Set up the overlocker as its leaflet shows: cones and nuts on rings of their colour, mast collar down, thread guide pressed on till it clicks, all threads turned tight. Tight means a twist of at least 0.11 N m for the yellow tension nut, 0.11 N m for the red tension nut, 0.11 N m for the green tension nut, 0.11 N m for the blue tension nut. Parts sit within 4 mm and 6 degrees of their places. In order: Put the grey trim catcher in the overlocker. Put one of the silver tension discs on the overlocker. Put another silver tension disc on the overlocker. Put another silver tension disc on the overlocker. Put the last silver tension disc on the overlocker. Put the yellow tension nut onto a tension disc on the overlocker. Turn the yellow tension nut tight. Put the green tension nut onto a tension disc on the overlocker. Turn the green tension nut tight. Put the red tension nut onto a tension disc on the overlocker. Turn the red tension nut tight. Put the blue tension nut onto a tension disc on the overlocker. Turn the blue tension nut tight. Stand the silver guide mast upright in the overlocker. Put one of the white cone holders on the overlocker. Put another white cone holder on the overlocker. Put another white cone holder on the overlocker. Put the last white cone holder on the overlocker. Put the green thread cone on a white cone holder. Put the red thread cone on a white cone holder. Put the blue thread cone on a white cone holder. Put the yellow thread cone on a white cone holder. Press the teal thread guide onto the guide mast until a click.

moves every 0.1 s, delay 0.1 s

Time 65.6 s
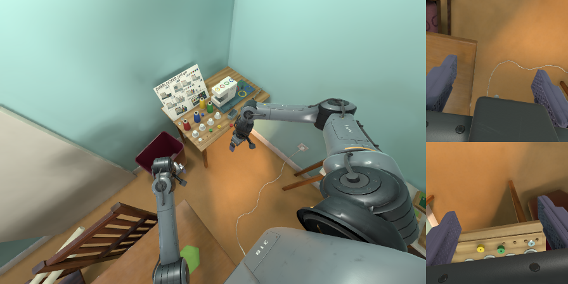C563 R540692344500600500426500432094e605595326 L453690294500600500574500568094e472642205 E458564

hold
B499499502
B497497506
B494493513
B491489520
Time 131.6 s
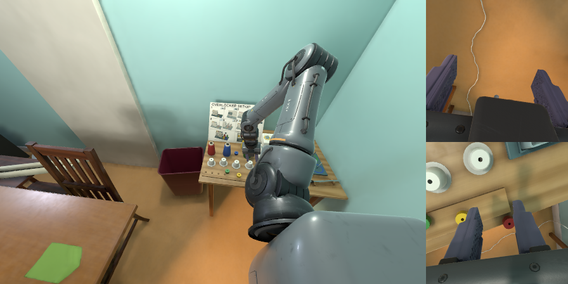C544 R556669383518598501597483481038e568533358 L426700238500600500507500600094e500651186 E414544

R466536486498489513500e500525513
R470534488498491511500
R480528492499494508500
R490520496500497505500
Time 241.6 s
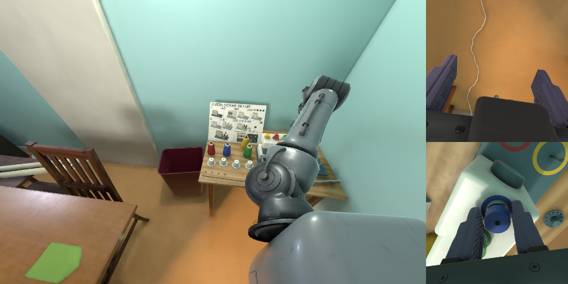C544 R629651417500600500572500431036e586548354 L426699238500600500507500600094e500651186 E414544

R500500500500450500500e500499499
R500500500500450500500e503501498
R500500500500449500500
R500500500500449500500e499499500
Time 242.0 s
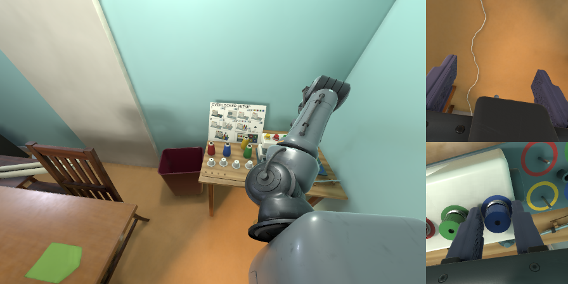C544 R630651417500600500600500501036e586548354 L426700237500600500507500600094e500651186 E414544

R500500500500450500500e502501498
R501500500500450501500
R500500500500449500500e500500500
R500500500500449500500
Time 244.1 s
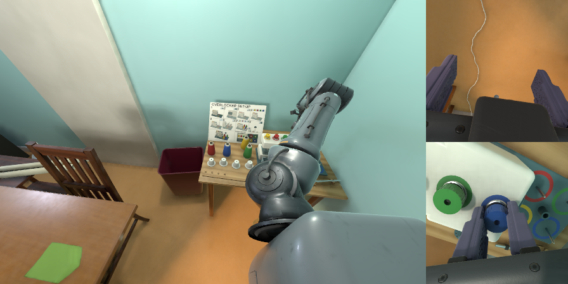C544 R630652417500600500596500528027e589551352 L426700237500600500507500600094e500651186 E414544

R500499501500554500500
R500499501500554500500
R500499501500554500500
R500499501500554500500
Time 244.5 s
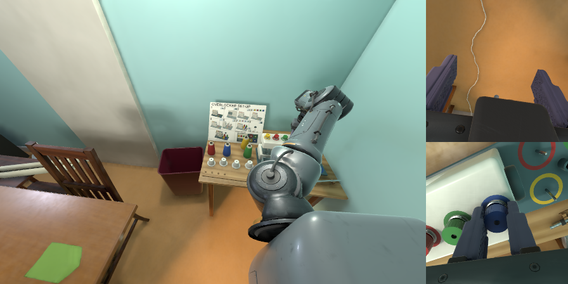C544 R629652417500600500585500448027e592558352 L426699237500600500507500600094e500651186 E414544

R500499501500554500500
R500499501500554500500
R500499501500553500500
R500499501500553500500
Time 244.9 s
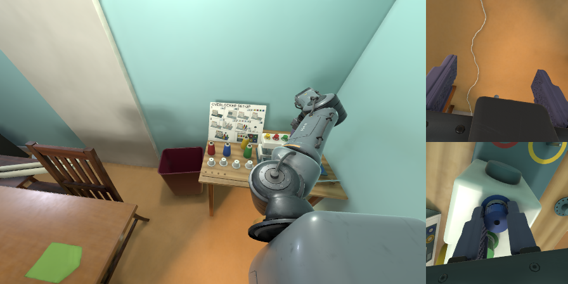C544 R629652417500600500519500402027e592564353 L426699237500600500507500600094e500651186 E414544

R500499500500554500500e499509502
R500499500500554500500e501502500
R500499500500554500500e500501500
R500499500500554500500e501500500
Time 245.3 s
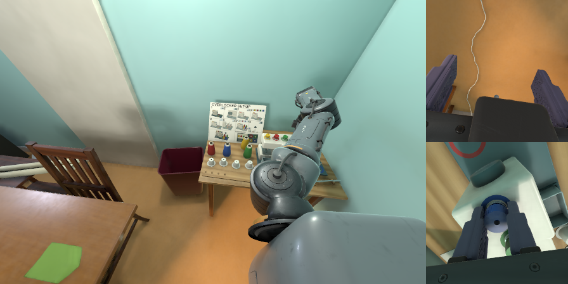C544 R629652417500600500441500420027e592567353 L426699238500600500507500600094e500651186 E414544

R500499500500554500500e499501500
R500499500500553500500e499498499
R500499500500554500500e500497499
R500499500500554500500e499498499
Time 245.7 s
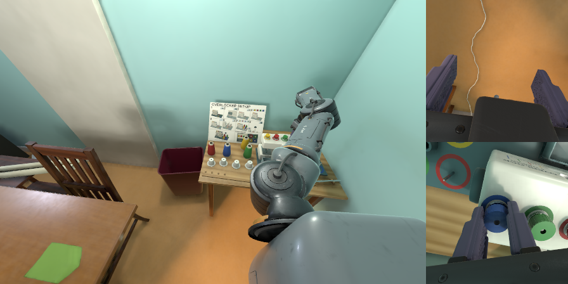C544 R629652417500600500401500489027e592567353 L426699237500600500507500600094e500651186 E414544

R500499500500554500500e500501500
R500499500500554500500e499501500
R500499500500554500500e500500500
R500499500500553500500e499502501
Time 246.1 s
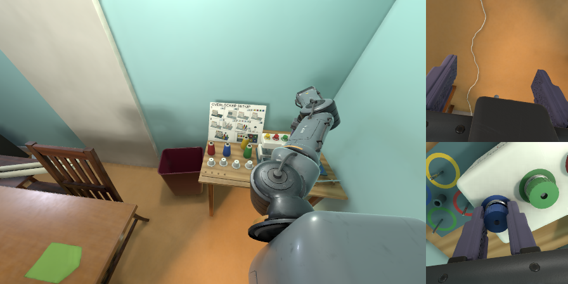C544 R630652417500600500425500566027e592567353 L426699237500600500507500600094e500651186 E414544

R500499500500554500500e499504502
R500499500500550500510
R499499500500531500509
hold
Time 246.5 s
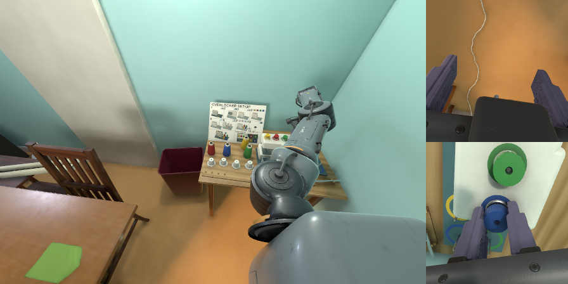C544 R630652417500600500483500599029e591570355 L426700237500600500507500600094e500651186 E414544

R500499500500501500500
R500500500500500500500
hold
hold
hold
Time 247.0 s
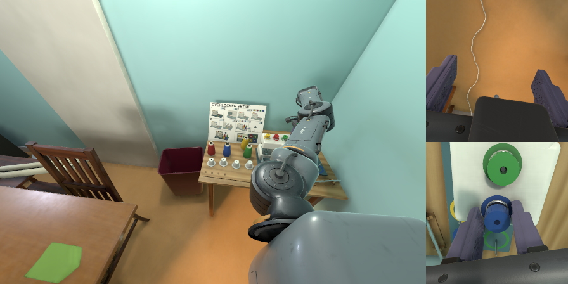C544 R629652417500600500484500599036e591570355 L426700238500600500507500600094e500651186 E414544

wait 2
R500500500500477500500
R500500501500455500500e505486495
R501499500500448500500
R501499499500448500500
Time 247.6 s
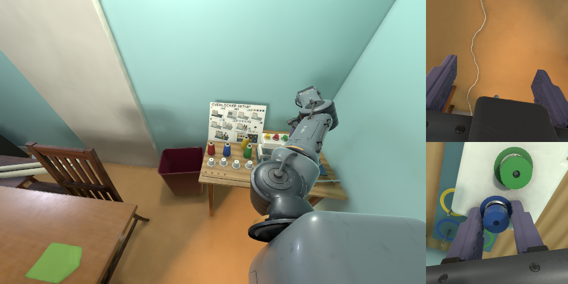C544 R629652417500600500443500582036e592565353 L426700237500600500507500600094e500652186 E414544

R501500500500448500500
R500500500500447500500
R499500500500447500500
R500500500500448500500
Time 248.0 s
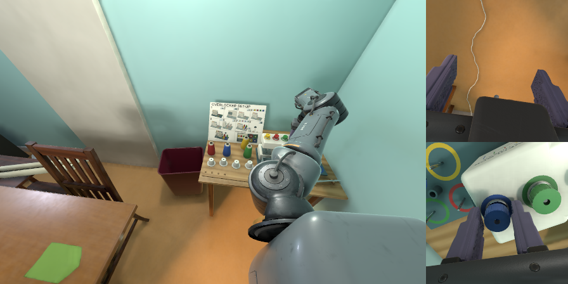C544 R629651417500600500401500516036e592559352 L426699238500600500507500600094e500651186 E414544

R500500500500448500500
R500500500500448500500
R500500500500448500500
R500500500500447500500
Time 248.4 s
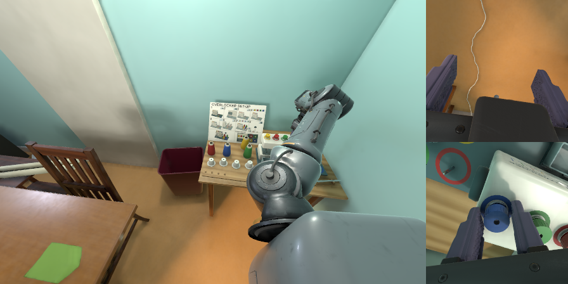C544 R630651417500600500420500440036e591553352 L426699238500600500507500600094e500651186 E414544

R500500500501447500500
R500500500501448500500
R501499500500448500500
R500499501500448500500
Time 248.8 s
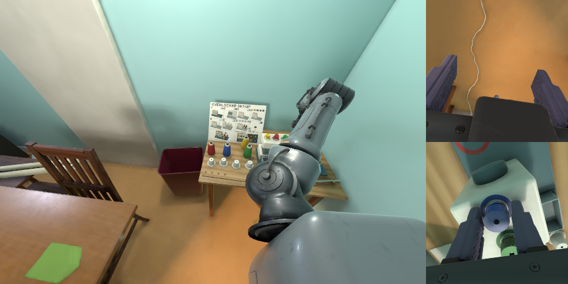C544 R629651417500600500489500401036e588549353 L426699237500600500507500600094e500651186 E414544

R500500500500448500500
R500500500500448500500e498498501
R500500500500448500500
R500500500500447500500e501500499
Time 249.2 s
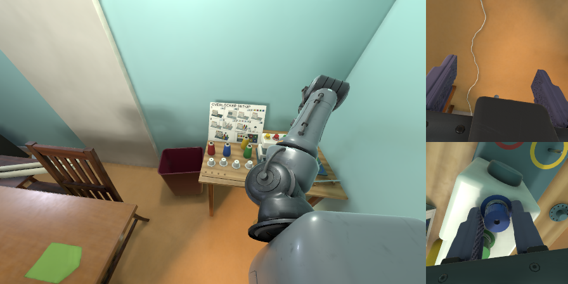C544 R629651417500600500564500423036e586548354 L426699237500600500507500600094e500651186 E414544

R500500500500447500500
R500500500500447501500e500500499
R500500500500447500500e502501499
R500500500500448500500
